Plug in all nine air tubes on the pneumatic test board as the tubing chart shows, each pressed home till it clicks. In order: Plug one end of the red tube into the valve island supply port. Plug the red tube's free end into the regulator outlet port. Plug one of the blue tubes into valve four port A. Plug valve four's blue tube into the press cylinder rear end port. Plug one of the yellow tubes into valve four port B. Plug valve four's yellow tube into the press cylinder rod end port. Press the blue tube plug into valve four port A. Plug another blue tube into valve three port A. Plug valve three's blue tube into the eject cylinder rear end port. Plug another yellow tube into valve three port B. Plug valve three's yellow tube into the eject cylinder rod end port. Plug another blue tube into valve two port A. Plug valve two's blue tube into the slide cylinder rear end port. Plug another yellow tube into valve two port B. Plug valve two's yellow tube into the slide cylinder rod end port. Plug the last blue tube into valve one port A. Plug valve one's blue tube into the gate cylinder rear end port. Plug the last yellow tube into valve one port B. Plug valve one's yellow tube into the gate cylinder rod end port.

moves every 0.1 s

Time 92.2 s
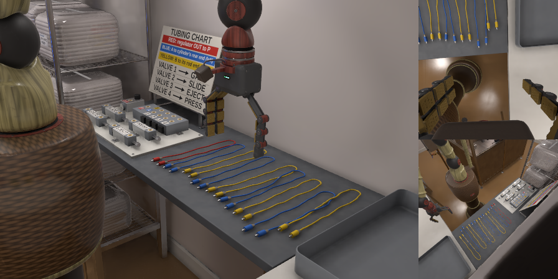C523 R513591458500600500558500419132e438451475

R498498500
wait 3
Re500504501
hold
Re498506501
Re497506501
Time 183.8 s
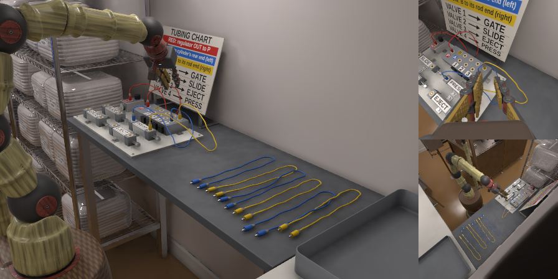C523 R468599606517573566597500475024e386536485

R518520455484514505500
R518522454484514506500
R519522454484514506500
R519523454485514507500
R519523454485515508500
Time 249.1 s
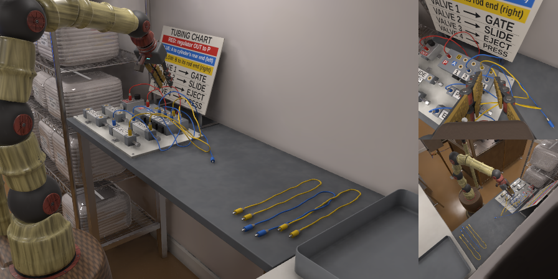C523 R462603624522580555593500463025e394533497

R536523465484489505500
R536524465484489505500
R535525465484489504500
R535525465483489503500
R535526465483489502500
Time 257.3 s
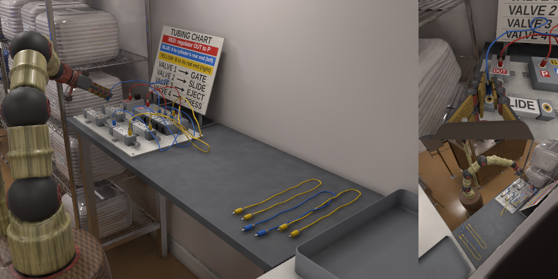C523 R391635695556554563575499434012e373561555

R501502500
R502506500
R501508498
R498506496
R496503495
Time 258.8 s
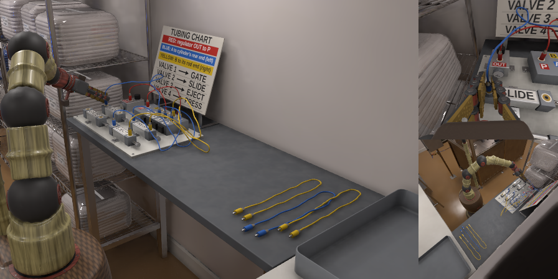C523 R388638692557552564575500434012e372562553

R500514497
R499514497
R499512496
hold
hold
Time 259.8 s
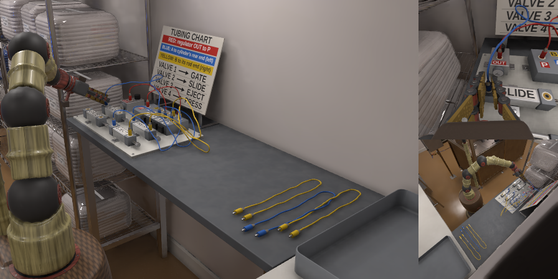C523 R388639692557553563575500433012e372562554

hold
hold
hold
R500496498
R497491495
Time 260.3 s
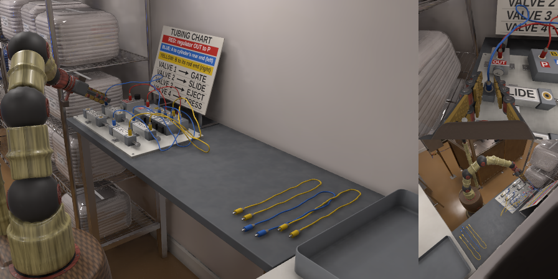C523 R388639691556553563575500434024e372562553

R493484490
R490470485
R490457482499500501500
R493447482498501502500
R495444482497501503500
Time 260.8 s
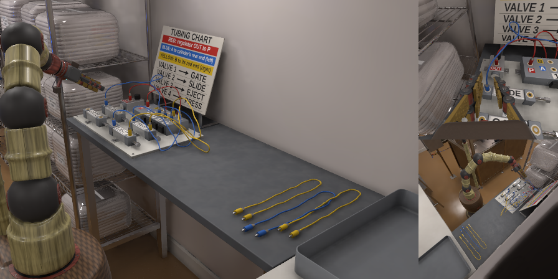C523 R384621684556555562574500433024e373554545

R498442483497500503500
R500443481496500503500
R507447474496500503500
R514455466495501504500
R525470458495501504500
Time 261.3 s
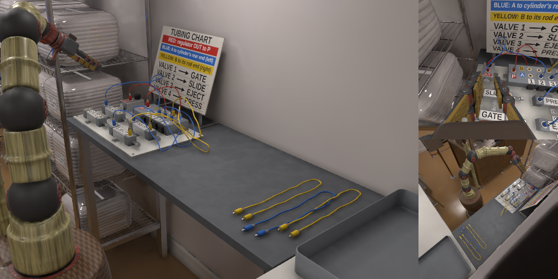C523 R387597672552562558575500433024e377544532

R532485453495501505500
R537499452494501505500
R537504453494502505500
R537508454494502504500
R537508453494502504500
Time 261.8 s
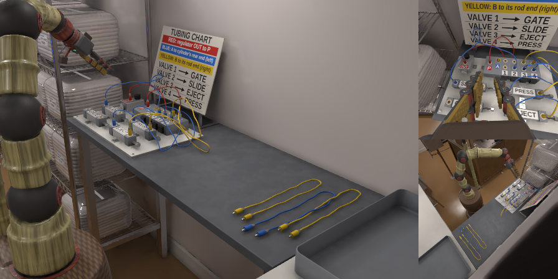C523 R405598649547571552574500433024e385537512

R538507452494502505500
R538506452494501505500
R538507453494501505500
R537507453494502505500
R537507454494502505500
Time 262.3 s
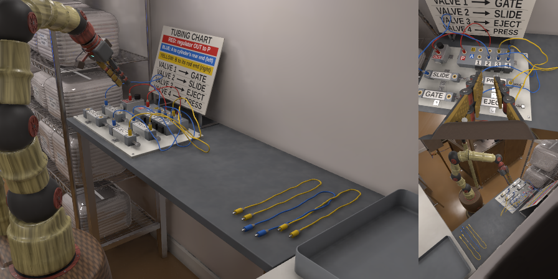C523 R424602626541579544573500431024e389534493

R537507453494501504500
R538508453494501504500
R538507453495502504500
R538507453495502505500
R537507453494502505500
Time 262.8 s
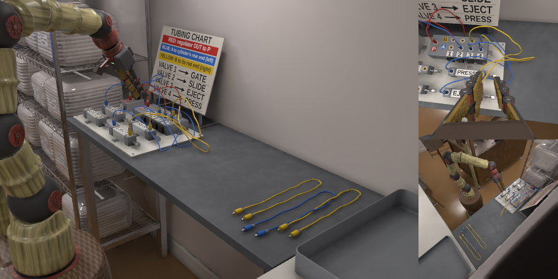C523 R443606603535586537572501431024e386534480

R537507453494501504500
R538507453494501504500
R538507453494502504500
R538508453494502504500
R538508453494502504500
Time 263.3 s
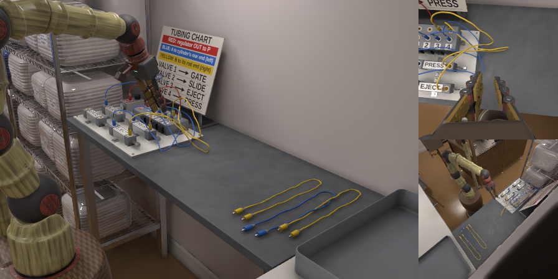C523 R461611580528592529571501430024e381534477

R538508453495501504500
R538507453494501504500
R538508453494501504500
R538508453494502504500
R538509453494502505500
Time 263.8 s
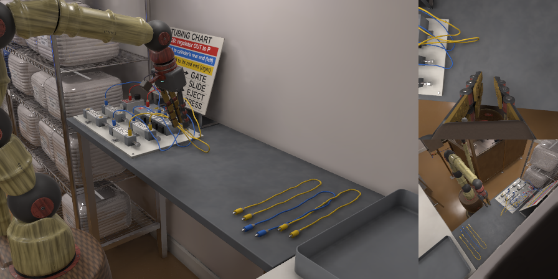C523 R480615557520596521570501429024e382534482

R538508453494502504500
R538509452494501504500
R538508452494501504500
R538508453494501504500
R538509453494501504500
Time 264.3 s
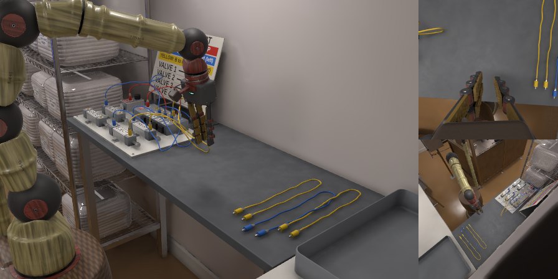C523 R499620534512598513569501428024e393533489

R538511453494501504500
R537515454494502504500
R535520456494501504500
R532528460494501504500
R529535464495501504500
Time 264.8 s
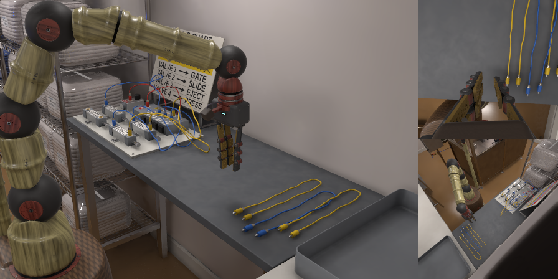C523 R516630513504600505568501427024e412536492

R525540469495501503500
R520540474496501502500
R514532482
R509522488498500500500
R504510494
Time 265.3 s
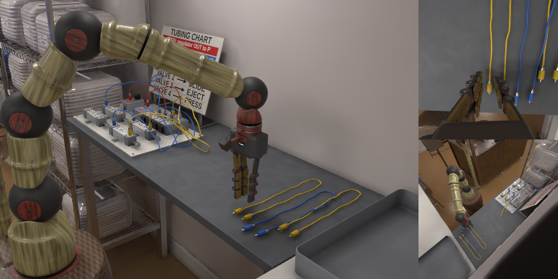C523 R524646503500600501567501426024e426541492

hold
hold
hold
hold
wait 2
R498499502
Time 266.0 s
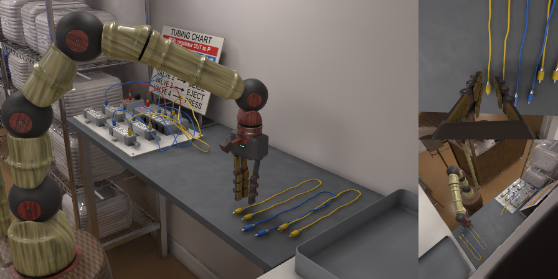C523 R525647503500600500567500426024e427541492

hold
hold
hold
R496504498500502500500
R494510495500504500500
R492515493500505500500
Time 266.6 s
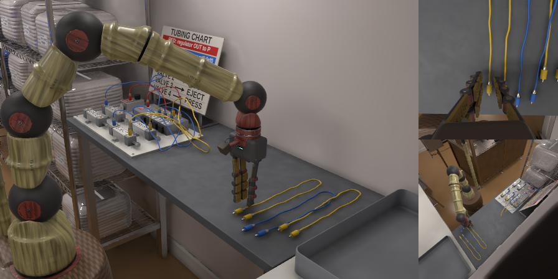C523 R524649502500600500566500424024e427541492

R493514493500505500500
R494509496
hold
R499498500
R499498500500501500483
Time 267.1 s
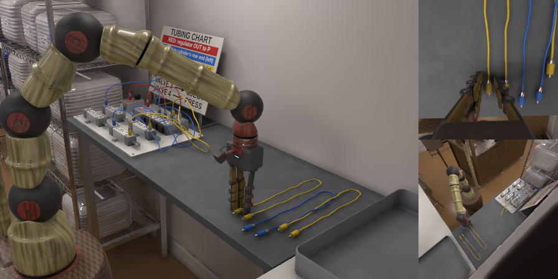C523 R522654500500600500562500422024e427542491

hold
hold
hold
hold
hold
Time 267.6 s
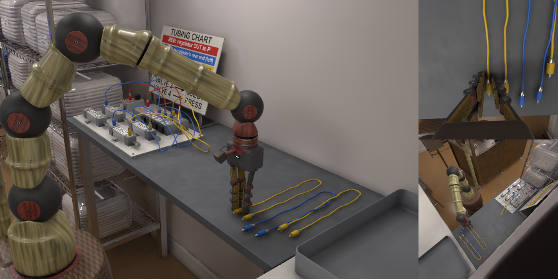C523 R522654500500600500561500421015e427542491

hold
hold
hold
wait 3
R498490501500500499500
R498479502501501498500
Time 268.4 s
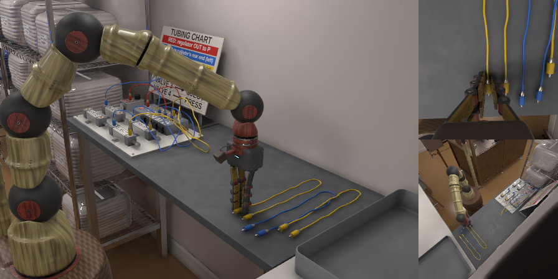C523 R522653501500600500561500421012e426542491

R497463505502502497500
R496453507502504497500
R495444509503504496500
R494441512503505496500
R491443519504505496500
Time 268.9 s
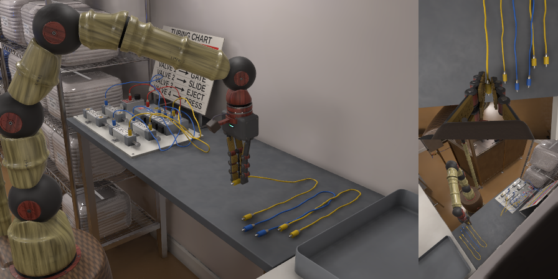C523 R520633504506600504557499418012e414536490

R488448528504506495500
R485458538504507494500
R481467546504507494500
R479478552504507494500
R478485555504507493500
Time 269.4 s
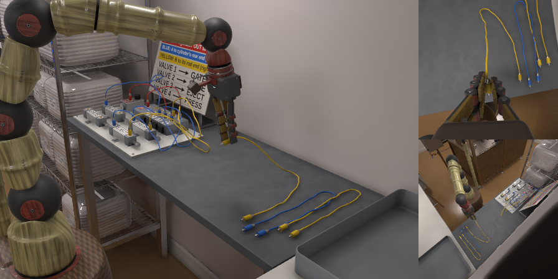C523 R513611524518598508546499411012e400533491

R478491556504506493500
R478491556505506493500
R478491555504506494500
R478491555504506494500
R478491556504506494500
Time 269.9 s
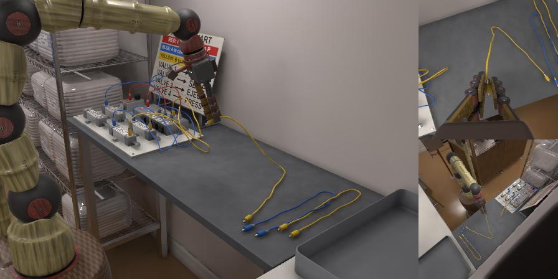C523 R502607552531595510536499407012e393533490

R478492556504506493500
R478491555503506493500
R478492555503506493500
R478491555503506493500
R478492555503506493500
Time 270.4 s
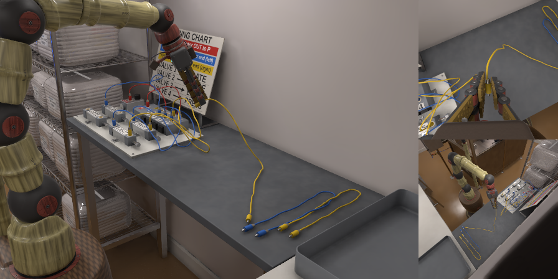C523 R491603580543590510525499403012e394533494

R479492555503506493500
R479492554503506493500
R479492554502506493500
R478491554502506493500
R479492554501506493500
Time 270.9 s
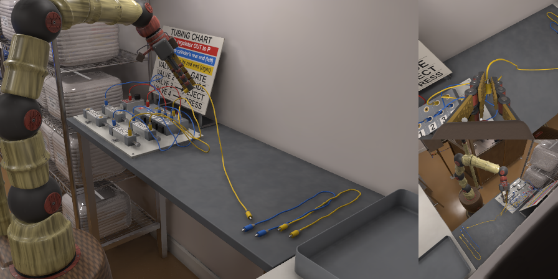C523 R481599608555583507513499401012e399535509

R479492554501506493500
R479492554501506493500
R479491554502506492500
R479492554501506492500
R480493554501506492500
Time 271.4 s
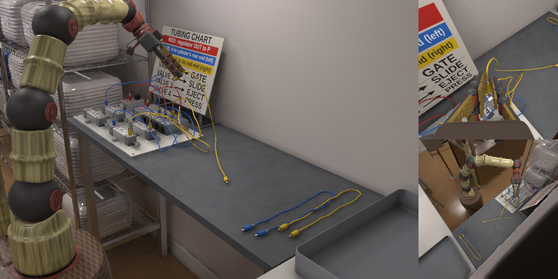C523 R471596634564576502503500400012e400543534

R480499553500507492500
R481507551500507491500
R484524543500507491500
R488538533500507490500
R493551518499507491500
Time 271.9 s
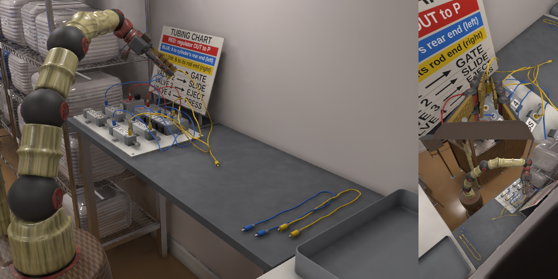C523 R461603661575566492489500401012e397560562

R497555507499506493500
R499555500499504495500
R500550497500504496500
R500539497500503497500
R500527498500502497500
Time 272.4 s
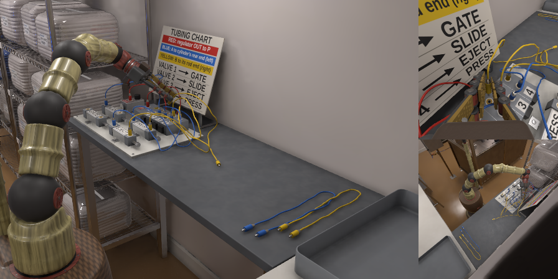C523 R460628663580558484481500402012e396571570

R499513499
hold
R500497498
hold
hold
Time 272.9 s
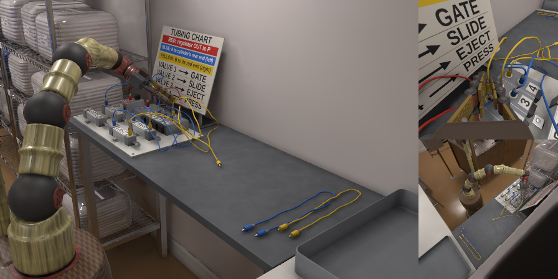C523 R460633663581557484480500402012e396572571

hold
hold
R500498497
hold
hold
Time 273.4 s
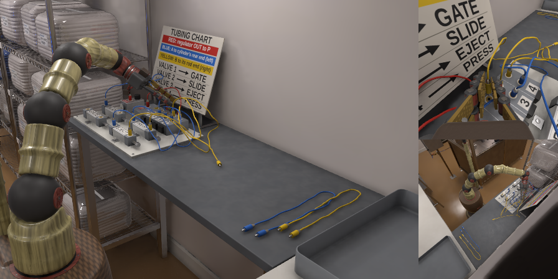C523 R461633663581557484480500402012e396572571

R500498498
hold
hold
hold
R502503498
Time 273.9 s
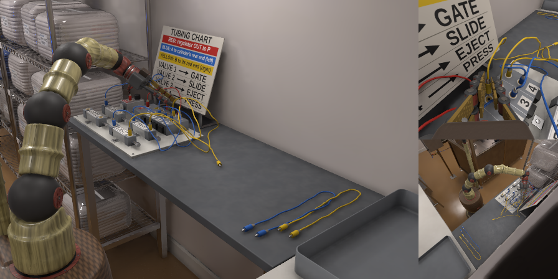C523 R461633663581557484480500402012e396572571

R503508498
R501509498
R497506499
R494504499500500500500
R493504499
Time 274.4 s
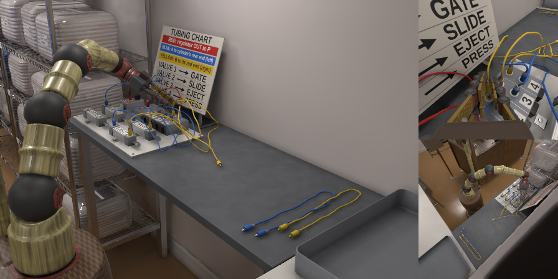C523 R461636663581557483480501402012e396573572

R493504499
R493503500
R491501499
R489500500
R489501500
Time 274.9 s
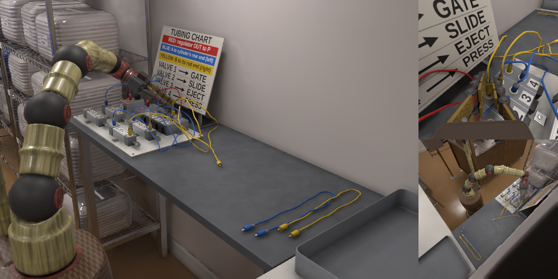C523 R459636664581556483480501402012e395574573

R490502499
R494505499
R497509498
R499512497
R499513497
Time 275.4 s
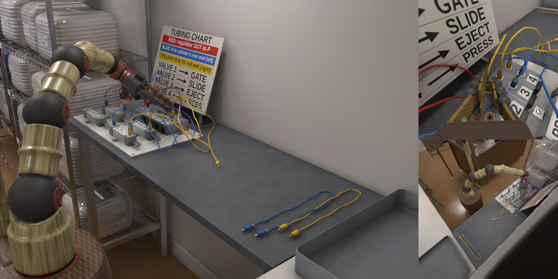C523 R456638664581556484480501402012e394574573

R499512497
R498509498
hold
hold
hold
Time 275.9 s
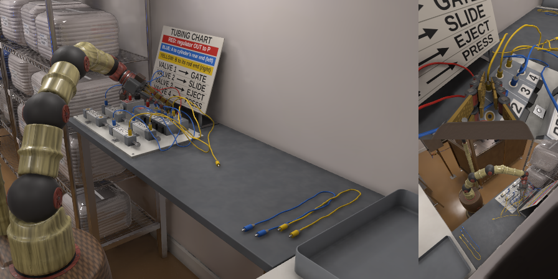C523 R456638664581556484480501402012e394575573

R499508497
R499507497
R500503498
R500499498499500502512
R500498498
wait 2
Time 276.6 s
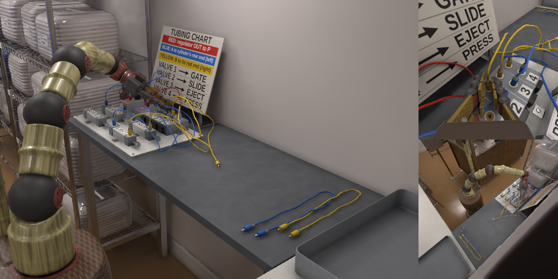C523 R456638664581557483480500402013e394575573

hold
hold
R499497498
R495492499
R490484500
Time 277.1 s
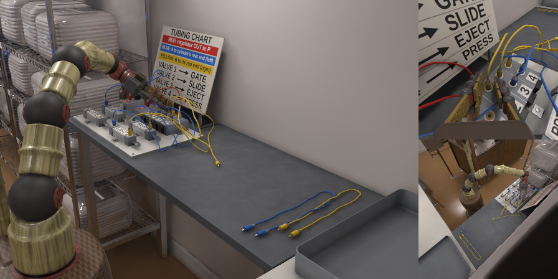C523 R456637664580557483480499402024e394574573

R485470500
R483457499501500501500
R485446496501500502500
R490443493501500503500
R495441491501500504500
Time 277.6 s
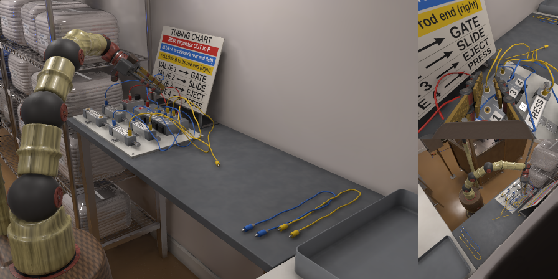C523 R449617663579559484480500402024e391568569

R497442489501498505500
R502450482501493507500
R508461475501487509500
R514479469501484509500
R517493469500482509500
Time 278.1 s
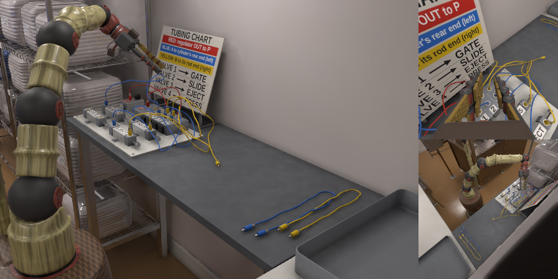C523 R451596654573569497495500400024e393552551

R518505471499482509500
R519509472499482509500
R519511472499482509500
R519509471499481509500
R519509471498481509500
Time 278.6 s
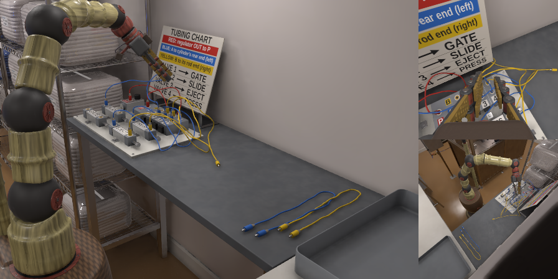C523 R461601641560579517527499404024e397540527

R519509471497481508500
R520510472497482508500
R520510472497482508500
R520509472496482507500
R519509472495481507500
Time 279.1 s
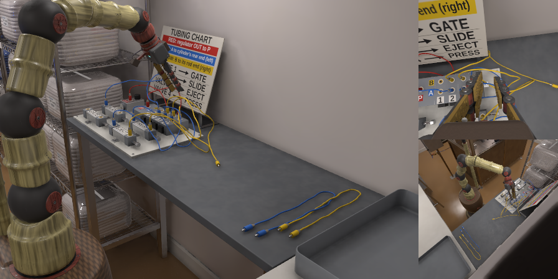C523 R471607627541587528557500418024e400536512

R519510472494481506500
R520510473494481506500
R520511473494482506500
R519510473493482505500
R519511472493481504500
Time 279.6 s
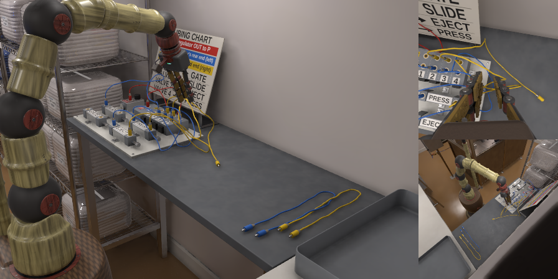C523 R481613614522593529580500440024e404536509

R519511473493481504500
R519511473492482504500
R519511473492482503500
R518512473492481503500
R518513472492481502500
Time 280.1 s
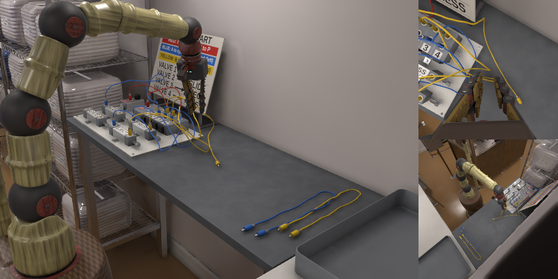C523 R490620601507597522595500469024e412538512

R518517472491482502500
R518522473491482501500
R519529472491482500500
R519534472492482500500
R517538472492483499500
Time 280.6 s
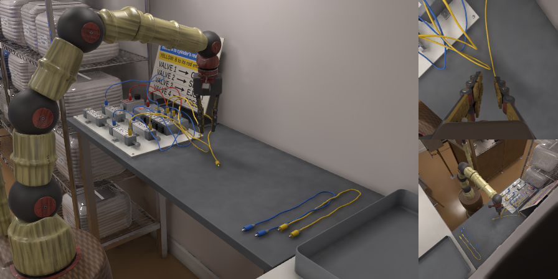C523 R499632588500600508600500501024e421542515

R515539475493485499500
R511532481495488499500
R508521487497492499500
R504509493498496499500
hold
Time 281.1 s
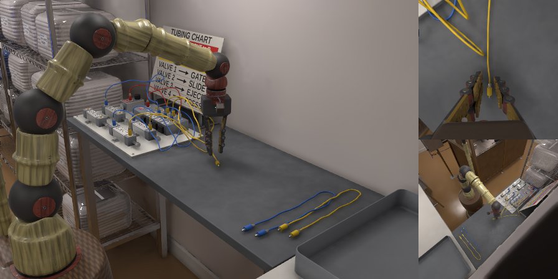C523 R505647580500600500598500519024e427545518

hold
hold
R501503492500502500500
R503508485500503500500
R503514484500503500500
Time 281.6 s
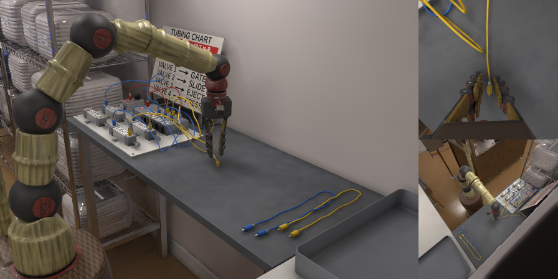C523 R505649577500600500599500517024e427545517

R502516488
R500512494
hold
hold
R500497498500500500483
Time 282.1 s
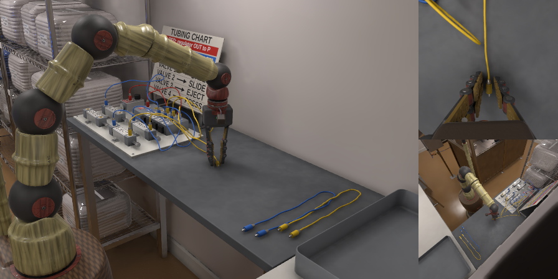C523 R506653574500600500599500516024e428546516

R500498498
hold
hold
hold
hold
